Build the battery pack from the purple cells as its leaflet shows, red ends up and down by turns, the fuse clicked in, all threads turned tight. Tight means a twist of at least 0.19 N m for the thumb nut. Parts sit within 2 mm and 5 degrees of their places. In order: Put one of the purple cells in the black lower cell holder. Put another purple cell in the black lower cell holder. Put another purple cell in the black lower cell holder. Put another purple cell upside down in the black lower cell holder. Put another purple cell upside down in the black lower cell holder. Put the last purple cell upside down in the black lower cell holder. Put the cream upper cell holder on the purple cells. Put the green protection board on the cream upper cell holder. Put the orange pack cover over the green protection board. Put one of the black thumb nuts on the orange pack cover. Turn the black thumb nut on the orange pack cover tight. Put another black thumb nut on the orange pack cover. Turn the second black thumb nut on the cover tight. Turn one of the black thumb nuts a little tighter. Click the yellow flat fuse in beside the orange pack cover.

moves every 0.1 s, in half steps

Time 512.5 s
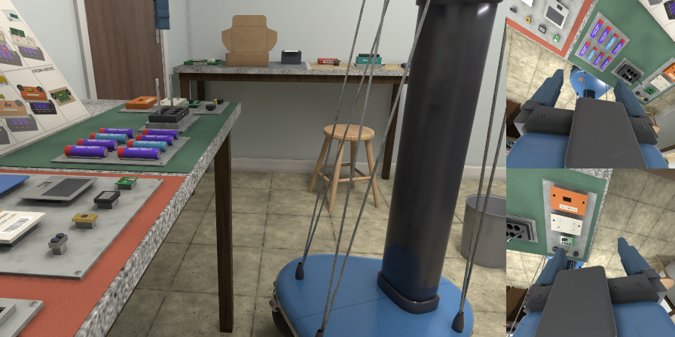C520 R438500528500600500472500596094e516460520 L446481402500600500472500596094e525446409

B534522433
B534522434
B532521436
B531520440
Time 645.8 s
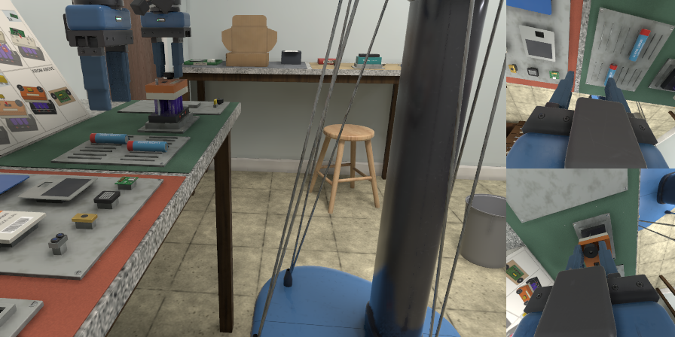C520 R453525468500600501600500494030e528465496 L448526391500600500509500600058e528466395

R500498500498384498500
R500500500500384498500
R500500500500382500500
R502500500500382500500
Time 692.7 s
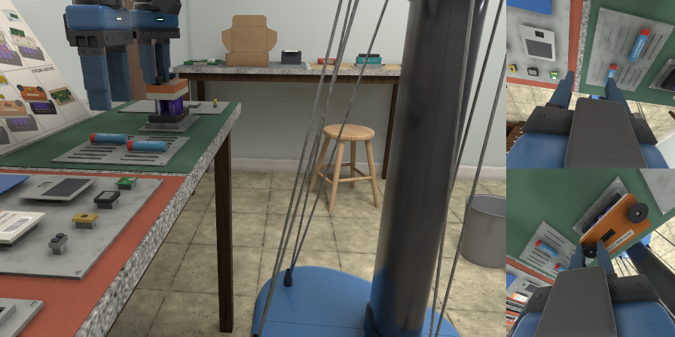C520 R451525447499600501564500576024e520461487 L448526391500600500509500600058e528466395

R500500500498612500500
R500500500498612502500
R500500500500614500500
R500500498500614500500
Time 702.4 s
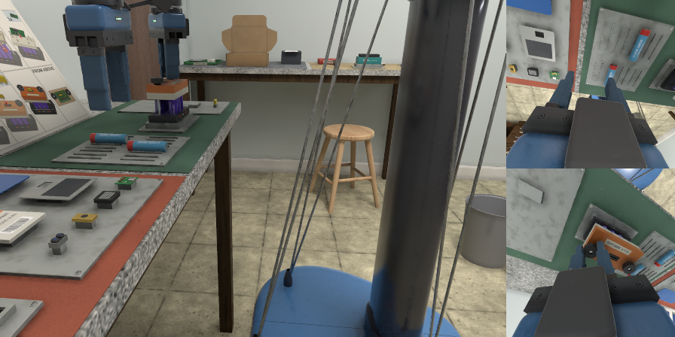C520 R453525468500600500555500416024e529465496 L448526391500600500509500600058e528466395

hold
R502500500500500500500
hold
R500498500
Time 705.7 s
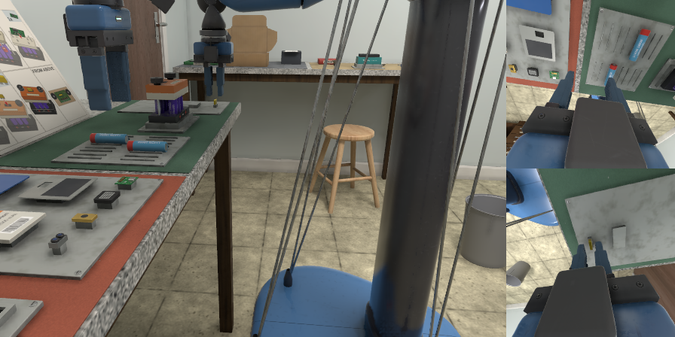C520 R475541503500600500400500510019e553466503 L448526391500600500509500600058e528466395

hold
hold
R500508500
R500518500502498498500
R500522500
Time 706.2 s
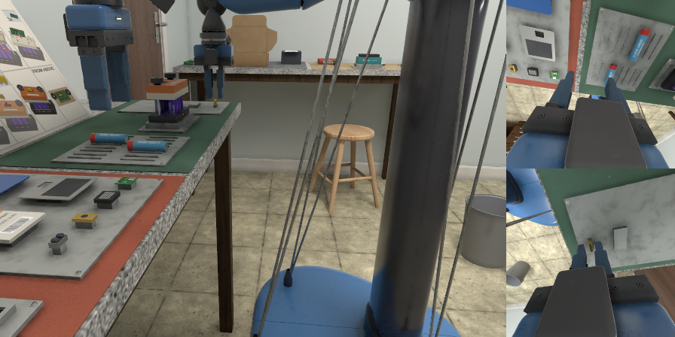C520 R475543503501600500400500509019e553466503 L448526391500600500509500600058e528466395

R500518500500500500500
R502512502
hold
hold
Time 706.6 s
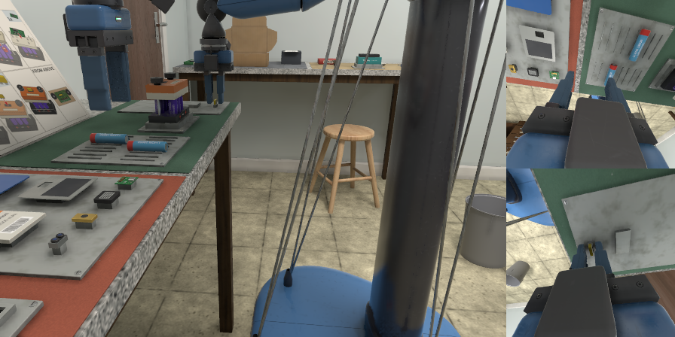C520 R475546503501600500400501509019e552466503 L448526391500600500509500600058e528466395

R500498500500500500481
hold
hold
hold
hold
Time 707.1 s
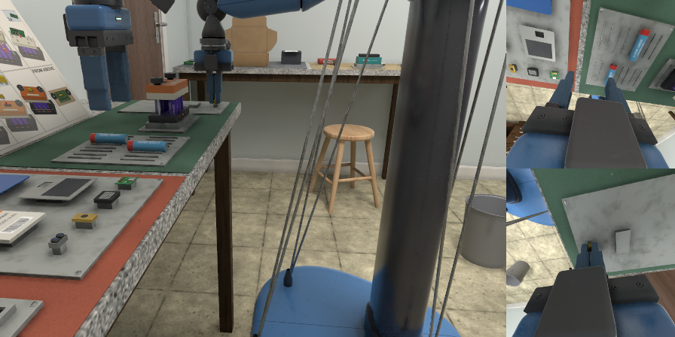C520 R475546503501600500400501509005e552466503 L448526391500600500509500600058e528466395

hold
R500498500
R500486500
R500468496
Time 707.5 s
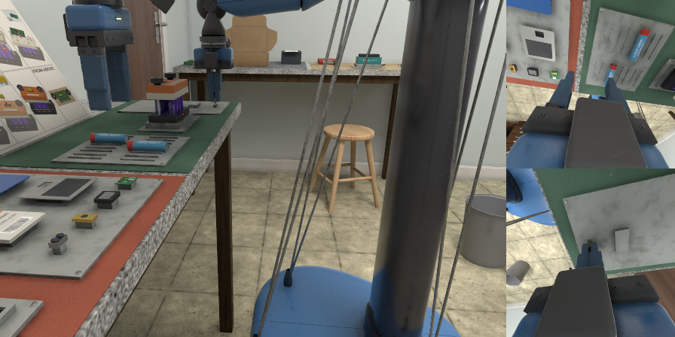C520 R475543503501600500400501509004e552466503 L448526391500600500509500600058e528466395

R494448486
R487434474
R477436451
R467442431
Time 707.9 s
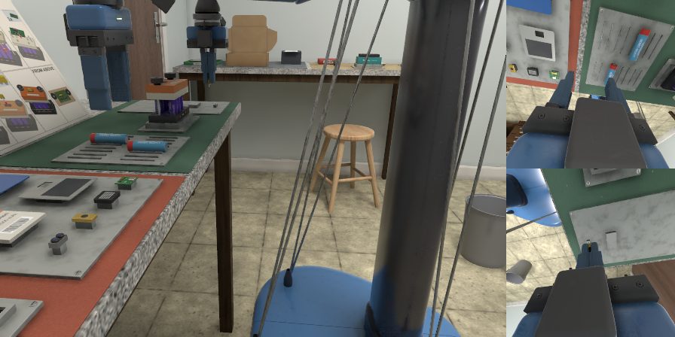C520 R472532497500600501400500509004e551466503 L448526391500600500509500600058e528466395

R464446423
R464448423
R464452421
R462460419
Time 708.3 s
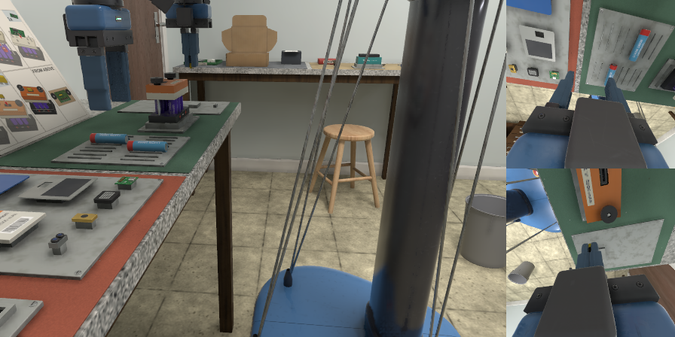C520 R463519478500600501400500509004e541466501 L448526391500600500509500600058e528466395

R460476415
R460492413
R462504417
R466514429
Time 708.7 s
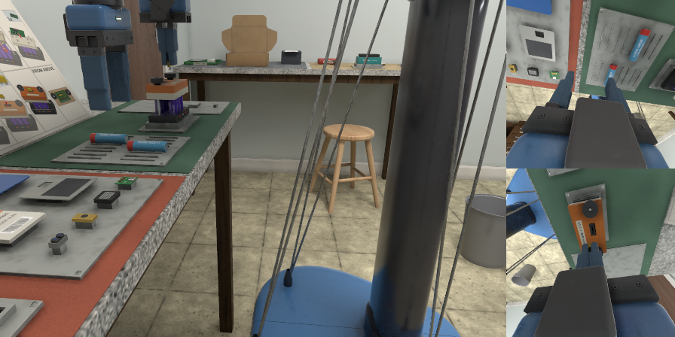C520 R455518462501600501400501509004e527464494 L448526391500600500509500600058e528466395

R481522458
R494526486
R500516500
hold
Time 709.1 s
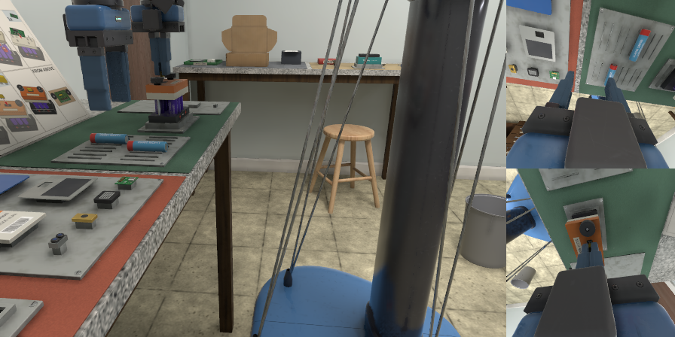C520 R453522456501600500400501509004e524463491 L448526391500600500509500600058e528466395

R502500502
hold
hold
R500504500
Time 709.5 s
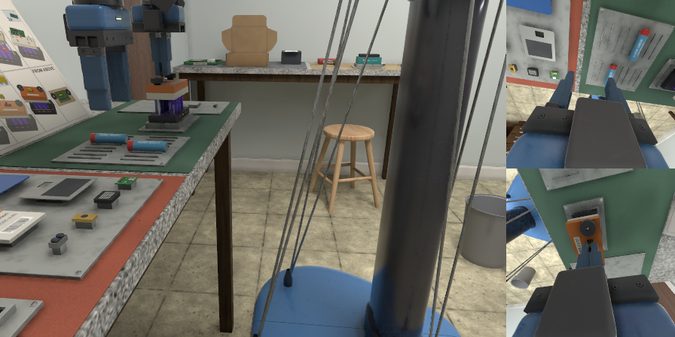C520 R453522456501600500400501509004e524463492 L448526390500600500509500600058e528466395

R502506502
R502508502
R500510502
R500512500
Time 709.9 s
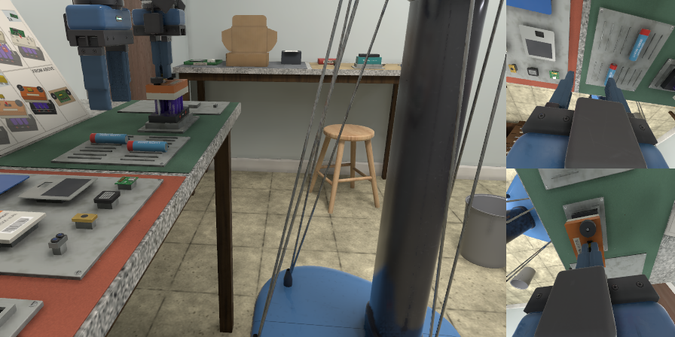C520 R453524456501600500400501509004e524463492 L448526391500600500509500600058e528466395

R500514500
R500516500
R500520502
R500520502
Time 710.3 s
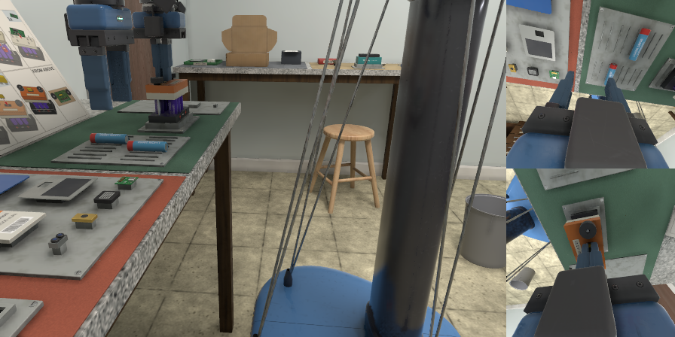C520 R453525456500600500400500509004e524463492 L448526391500600500509500600058e528466395

hold
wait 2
R500506502
R500500502500500500511
hold
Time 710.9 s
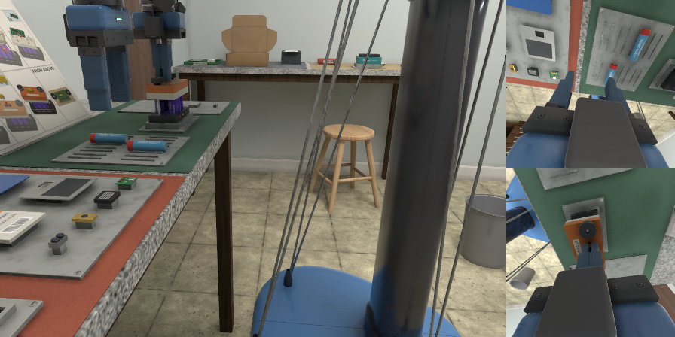C520 R453525456500600500400500509004e524463492 L448526390500600500509500600058e528466395

R500500500
hold
hold
hold
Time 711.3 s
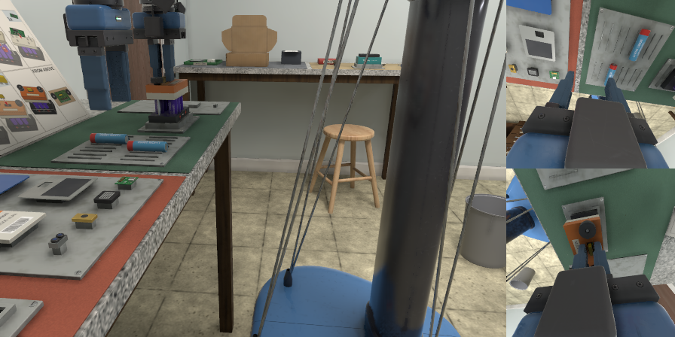C520 R453525456500600500400500509015e524463492 L448526391500600500509500600058e528466395

R500496500
R500482500
R502466504500500500513
R507448524
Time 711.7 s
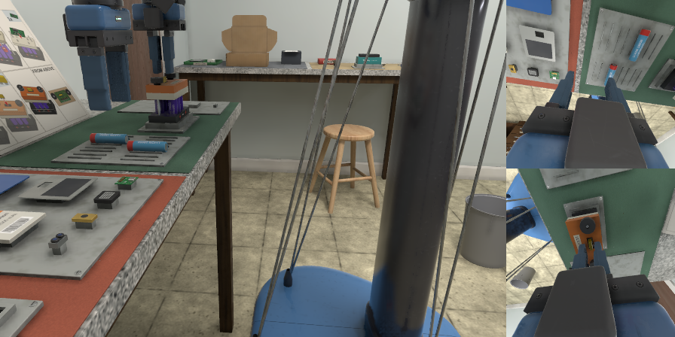C520 R453520457500600500400500509015e524463492 L448526390500600500509500600058e528466395

R515440548500500500536
R520456572
R524478587500498500540
R520490572
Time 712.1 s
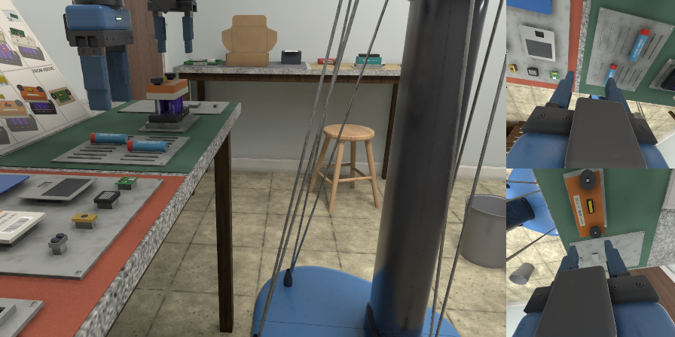C520 R457512473500600500400500508056e531465498 L448526391500600500509500600058e528466395

R515494546
R508498522
hold
hold
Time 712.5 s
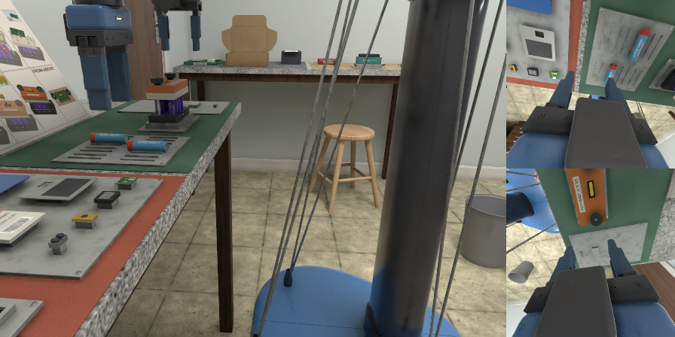C520 R459511477500600500400500508060e535466499 L448526390500600500509500600058e528466395

R500500500
hold
hold
hold
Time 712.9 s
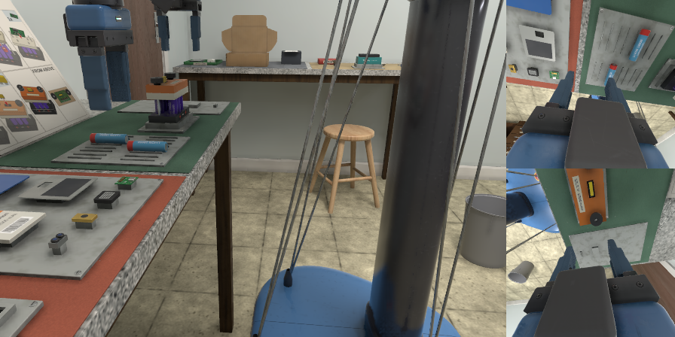C520 R459511477500600500400500508060e534466499 L448526391500600500509500600058e528466395

hold
hold
hold
hold
hold
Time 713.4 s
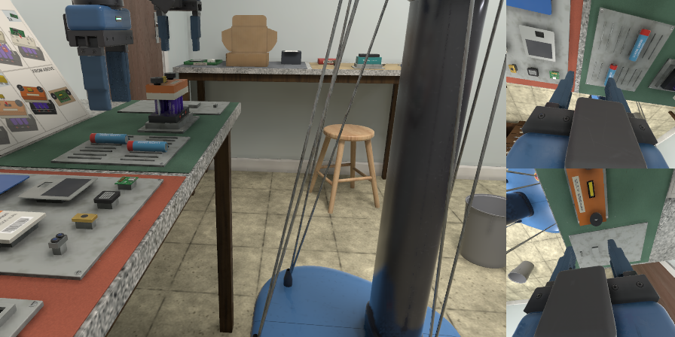C520 R459511477500600500400500508060e534466499 L448526390500600500509500600058e528466395

hold
hold
hold
hold
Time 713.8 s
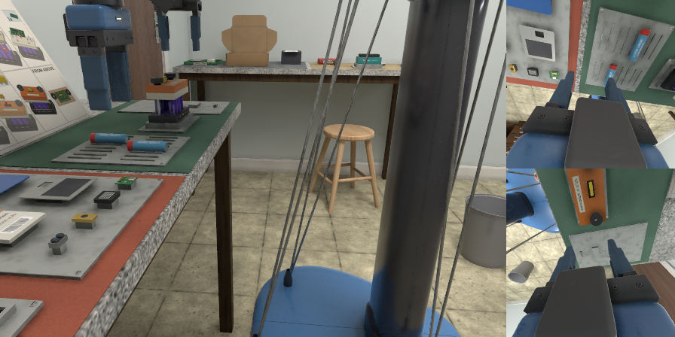C520 R459511477500600500400500508060e534466499 L448526391500600500509500600058e528466395

done
